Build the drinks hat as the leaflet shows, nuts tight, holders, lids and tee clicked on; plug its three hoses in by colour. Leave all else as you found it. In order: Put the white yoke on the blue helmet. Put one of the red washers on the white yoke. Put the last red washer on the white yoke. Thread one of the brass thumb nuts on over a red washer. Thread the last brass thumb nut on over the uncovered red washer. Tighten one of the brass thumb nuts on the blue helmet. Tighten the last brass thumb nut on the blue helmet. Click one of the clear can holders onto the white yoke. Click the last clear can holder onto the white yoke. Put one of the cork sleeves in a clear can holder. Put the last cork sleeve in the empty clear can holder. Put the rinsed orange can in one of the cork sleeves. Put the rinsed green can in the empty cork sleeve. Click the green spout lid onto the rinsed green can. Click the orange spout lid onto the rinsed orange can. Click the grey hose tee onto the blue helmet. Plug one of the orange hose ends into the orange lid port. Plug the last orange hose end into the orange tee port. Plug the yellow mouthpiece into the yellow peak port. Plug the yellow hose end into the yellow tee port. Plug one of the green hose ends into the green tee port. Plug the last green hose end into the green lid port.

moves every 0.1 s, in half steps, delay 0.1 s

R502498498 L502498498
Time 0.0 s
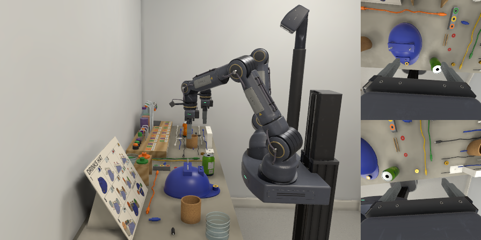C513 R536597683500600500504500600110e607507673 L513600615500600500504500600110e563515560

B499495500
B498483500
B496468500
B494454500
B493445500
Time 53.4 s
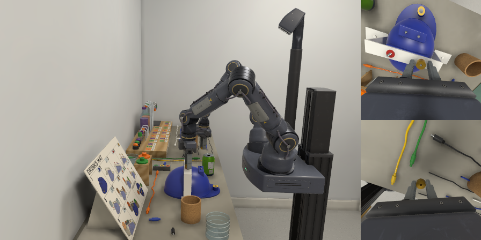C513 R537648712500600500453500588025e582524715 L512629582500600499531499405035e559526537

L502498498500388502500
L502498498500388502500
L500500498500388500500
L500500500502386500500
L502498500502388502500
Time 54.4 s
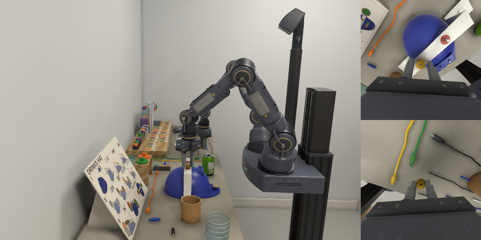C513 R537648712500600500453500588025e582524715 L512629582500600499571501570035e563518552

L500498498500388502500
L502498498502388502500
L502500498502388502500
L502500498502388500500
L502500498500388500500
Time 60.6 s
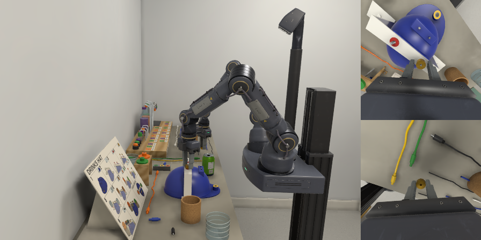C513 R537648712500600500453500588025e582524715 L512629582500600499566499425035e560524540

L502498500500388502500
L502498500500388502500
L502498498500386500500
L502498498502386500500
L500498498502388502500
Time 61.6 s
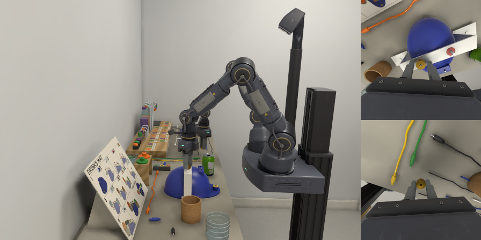C513 R537648712500600500453500588025e582524715 L511629582500600499538501593035e563517555

L502500498502388500500e504496525
L502498498502386500500
L502498498500386502500
L502498500500386502500
L502500500500386502500
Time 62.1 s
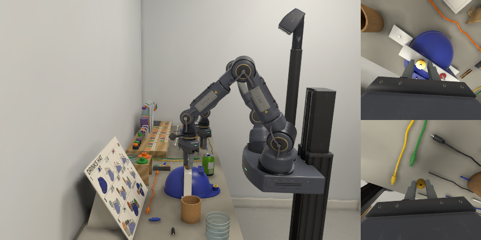C513 R537648712500600500453500588025e582524715 L512629582500600499441501581035e565515563

L500498498502388500500
L502498498502386500500
L502498498500386502500
L502500498500386502500
L502500498500388500500
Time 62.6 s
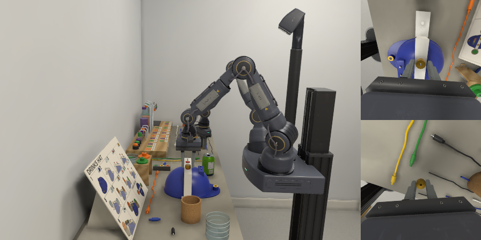C513 R537648712500600500453500588025e582524715 L511628582500600499400499492035e567514573

L502500498500396500500
L502498500500434502500
L502498498500472502500
hold
L500500498500502500466
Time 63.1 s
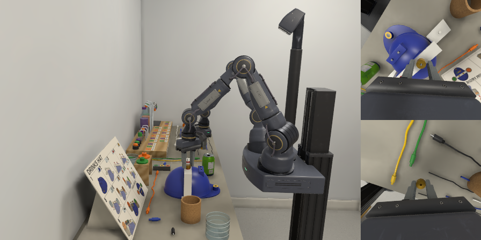C513 R537648712500600500453500588025e582524715 L512628582500600499423499436035e568515582

hold
L502498498
hold
hold
hold
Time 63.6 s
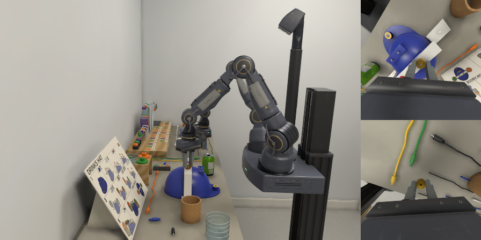C513 R537648712500600500453500588025e582524715 L511629582500600499422499437024e568515582

L502498498500506500500
L502498498500544500500
L502500498500586500500
L502500498500610498500
L502500498500614498500
L500500498500612498500
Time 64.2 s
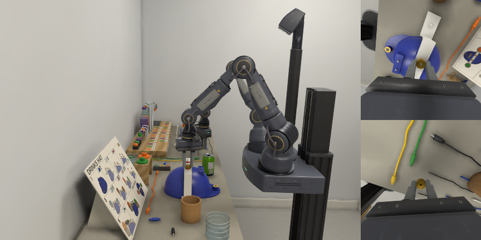C513 R537648712499600500453500588025e582524715 L512629582499600499404499473024e567514576

L500500498500612498500
L500500498500614500500
L500500498500614500500
L500500498500610498500
L500500500498612498500
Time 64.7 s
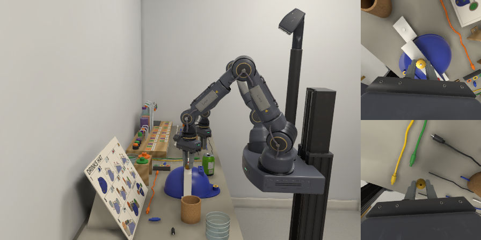C513 R537648712499600500453500588025e582524715 L512629582499600499434500575024e565515565

L500500500498612500500
L500500500500612500500
L502500500500614500500
L502500500498614500500
L504500501498610498500
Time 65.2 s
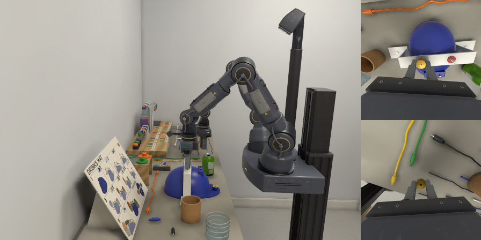C513 R537648712500600500453500588025e582524715 L511629581499600499529501596024e564517556

L504500501500612498500
L504500503500612498500
L504500503500616498500
L504500503500616498500
L502500502500612498500
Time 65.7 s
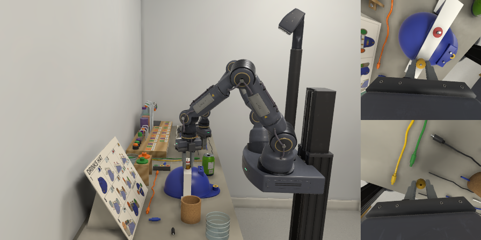C513 R537648712500600500453500588025e582524715 L511629581500600499593501536024e562520548

L502500500500612498500
L504500501500614498500
L504500501500612498500
L504500501500612498500
L504500501498614498500
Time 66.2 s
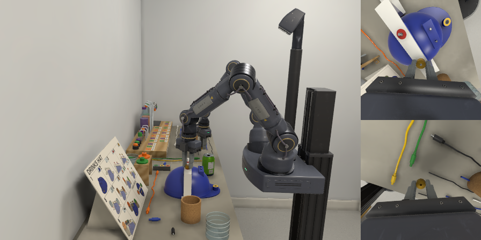C513 R537648712500600500453500588025e582524715 L511629582499600499580500439024e560523541

L504500501498604498510e486524473
L502500500498568498500
hold
hold
hold
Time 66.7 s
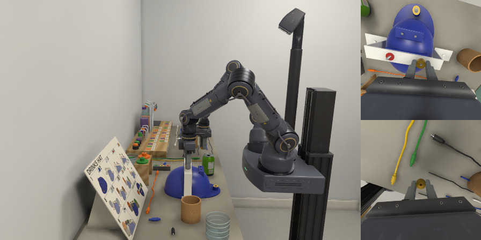C513 R537647712499600500453500588025e582524715 L511629582500600499511499401027e559527536

hold
hold
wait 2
L502498498500456500500
L502498498502410502500
L502498500502390502500
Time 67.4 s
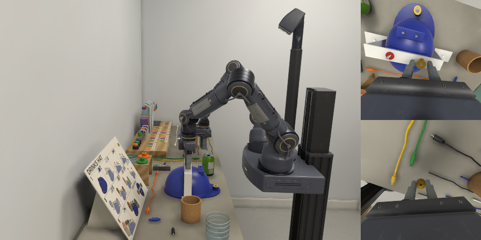C513 R537648712500600500453500588025e582524715 L511629582500600499522499403034e559527537

L504500501500388500500
L502500498500388500500
L500498498500386502500
L502498498500388502500
L502498500500386502500
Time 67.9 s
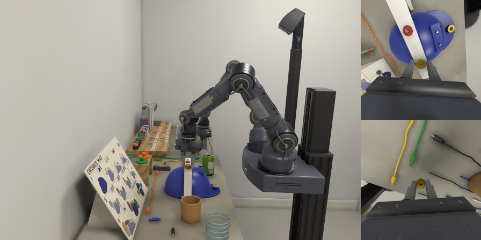C513 R537648712500600500453500588025e582524715 L511629582500600499594500467034e561522544

L502498498500386500500
L502498498502388500500
L502500498502388502500
L502500500500386502500
L502498500500386500500
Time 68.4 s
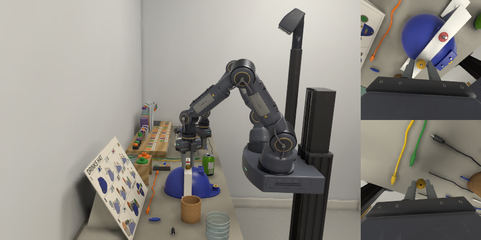C513 R537648712500600500453500588025e582524715 L512629582500600499578501562034e562519551

L502498498500388500500
L500500498500388502500
L500500498500386502500
L502498498502390500500
L502498498502386500500
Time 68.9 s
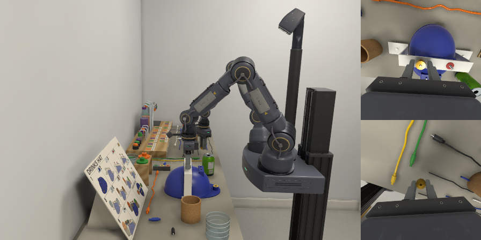C513 R537648712500600500453500588025e582524715 L511629582500600499488501599034e564516559

L502500500500388502500
L502500500500386502500
L502498498500388502500
L502498498500388500500
L502498498500388500500
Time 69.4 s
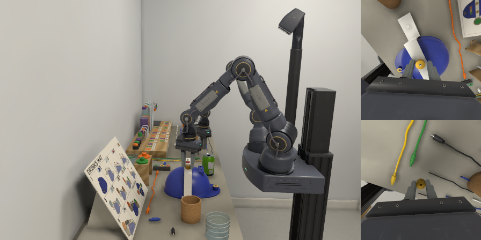C513 R537648712500600500453500588025e582524715 L511629582500600499409500541034e566515569

L502498498502390502500
L502500498500386502500
L502500498500394502500
L500498500500434500500
L502498498500476500500
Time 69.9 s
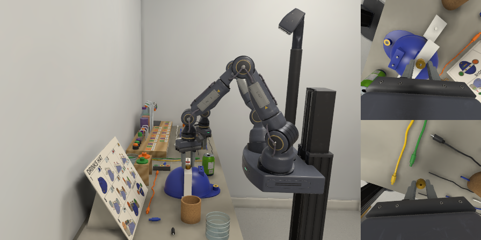C513 R537648712500600500453500588025e582524715 L511629582500600499416499445034e567515580

hold
L502500498500500500466
hold
hold
hold
hold
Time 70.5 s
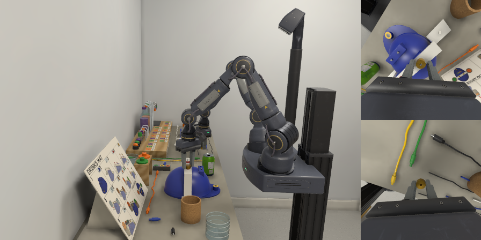C513 R537648712500600500453500588025e582524715 L511629582500600499423499436029e567515582

hold
L502498498500508502500
L502500498500546500500
L502500498500588500500
L500500498500608500500
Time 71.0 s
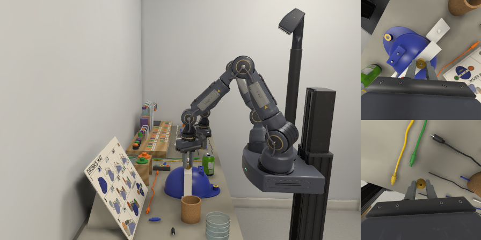C513 R537648712500600500453500588025e582524715 L512629582500600499415499447024e567515580

L500500498500614500500
L501500496500614498500
L500500498500612498500
L500500498500612498500
L500500498500614498500
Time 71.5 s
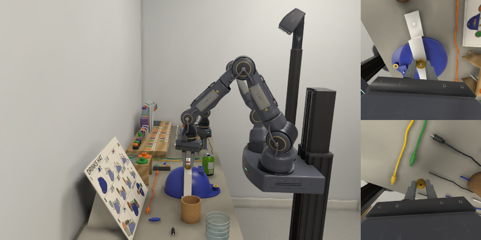C513 R537648712499600500453500588025e582524715 L512629582499600499409500542024e566515569

L500500498500614498500
L500500500498614498500
L500500500498612498500
L500500500500614498500
L502500500500612498500
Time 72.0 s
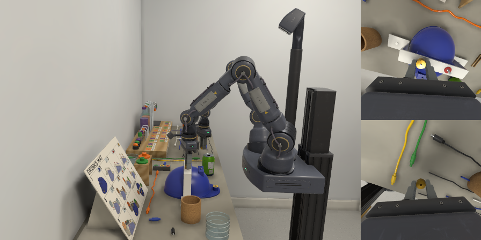C513 R537648712500600500453500588025e582524715 L512629582499600499479501598024e564516559

L502500502498612500500
L502500502498614500500
L504500503500614498500
L504500503500614498500
L504500503500614498500
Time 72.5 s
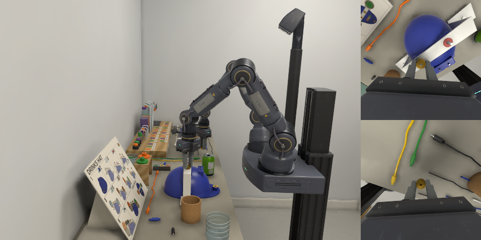C513 R537648712500600500453500588025e582524715 L511629581500600499578501563024e562519551

L502500502500612500500
L502500502500614500500
L504500503498616498500
L504500501500612498500
L504502501500612498500e489522468
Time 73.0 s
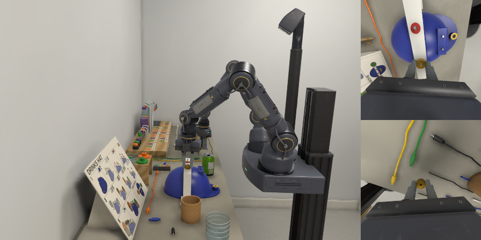C513 R537648712500600500453500588025e582524715 L511629581499600499594500466024e561522544

L504500501500614498500
L504500501498614498500
L504500501498604498510
L502500500498568498500
hold
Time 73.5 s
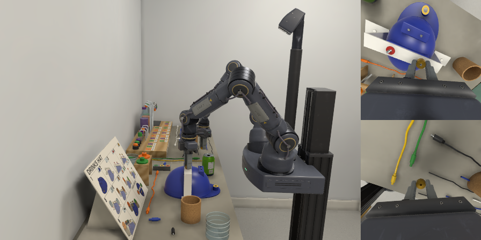C513 R537648712500600500453500588025e582524715 L511629582499600500523500403024e559527536

L502500498500504500500
hold
hold
hold
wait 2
L502498500500454500500
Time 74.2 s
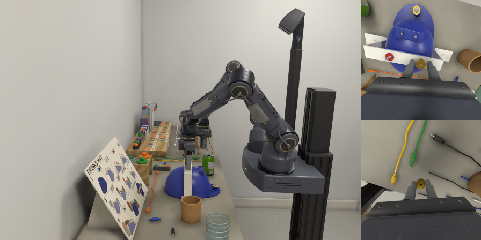C513 R537648712500600500453500588025e582524715 L512629582500600499511499401034e559528536

L502498500500410500500
L500498500500390502500
L502498498500388502500
L502498498500386502500
L502498498500386500500
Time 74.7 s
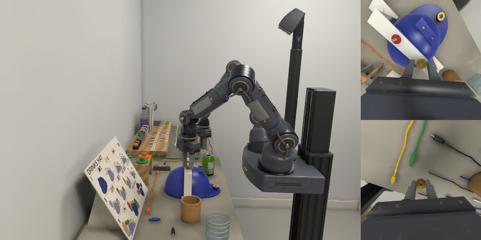C513 R537648712500600500453500588025e582524715 L511629582500600499573500432034e560524541

L502498500500386500500
L502500498500386502500
L502500498500388502500
L502498498502386502500
L502498500502388500500
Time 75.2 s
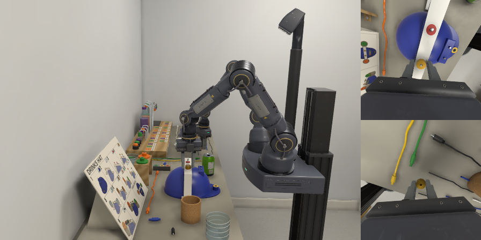C513 R537648712500600500453500588025e582524715 L512629582500600499596501527034e562520548

L502498500500386500500
L500498498500388500500
L502498498500388502500
L502500498500388502500
L502500500500388502500
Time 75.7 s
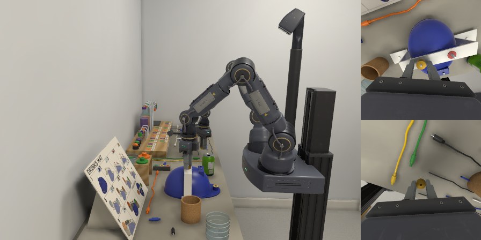C513 R537648712500600500453500588025e582524715 L511629582500600499527501596034e563517556

L502498498500388500500
L502498498502386500500
L502498498502388502500
L502498498500388502500
L502498500500386502500
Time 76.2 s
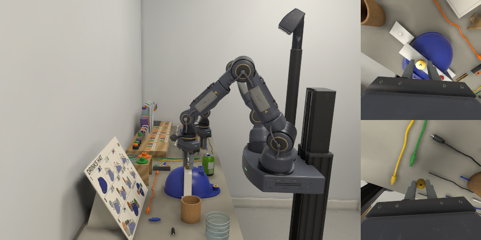C513 R537648712500600500453500588025e582524715 L512629582500600499434500575034e565515564

L500500500500386502500
L502500498500386500500e503500535
L502498498502388500500
L502498498502388502500
L502500498500396502500
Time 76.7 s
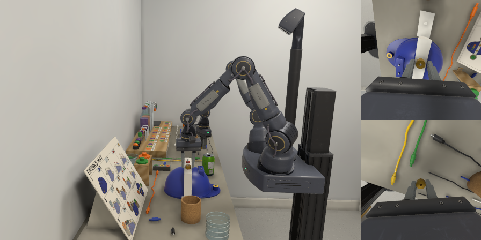C513 R537648712500600500453500588025e582524715 L512629582500600499402500482034e566515574

L502498498500432500500
hold
L500498498500496500500
L502500498500500500466
hold
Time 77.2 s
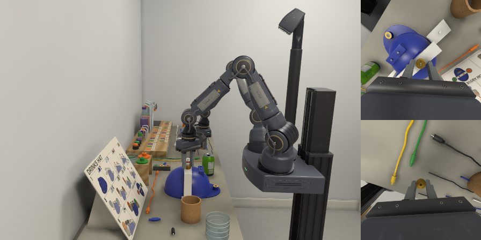C513 R537648712500600500453500588025e582524715 L511629582500600499423500436034e567515580

hold
hold
L500498498500508502500
L500498498500548500500
L500498498500590500500
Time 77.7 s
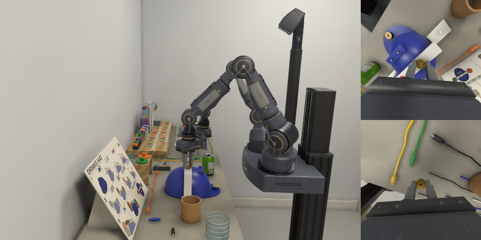C513 R537648712500600500453500588025e582524715 L512629582500600499422500438024e567515580

L500500498500612500500
L502498498500616500500
L502498498500614500500
L502498498500618498500
L502500500500616498500
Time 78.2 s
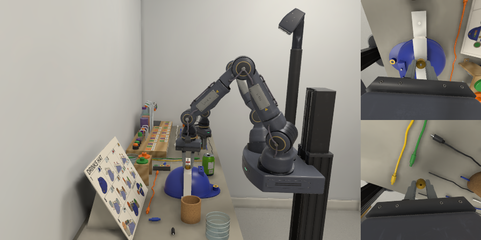C513 R537648712499600500453500588025e582524715 L512629582500600499401500516024e566515570

L502500500498618498500
L502500500498616498500
L502500500500616498500
L502500500500616498500
L502500500498614498500
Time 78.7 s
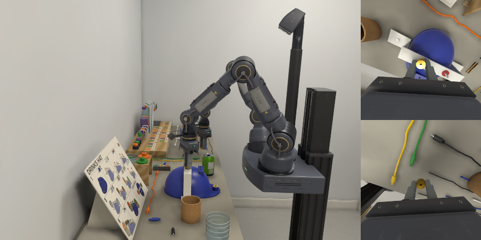C513 R537648712499600500453500588025e582524715 L512629582499600499474500597024e564516560

L502500500498616498500
L502500500498618498500
L502500500498616500500
L502500500500614500500
L504500501500618498500
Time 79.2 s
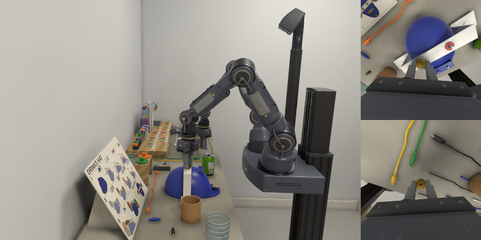C513 R537648712500600500453500588025e582524715 L511629582500600499570501571024e562519551

L504500501498618498500
L504500501498616498500
L502500500500610498500
L502500500500568500500
L502500500500528500500
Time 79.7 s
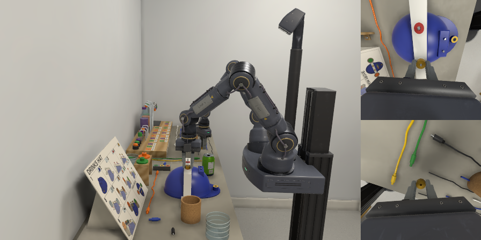C513 R537648712499600500453500588025e582524715 L511629582500600499597500476024e561522544

hold
hold
L502502500500514500500
L502504500500532498500
L502506500500540498500
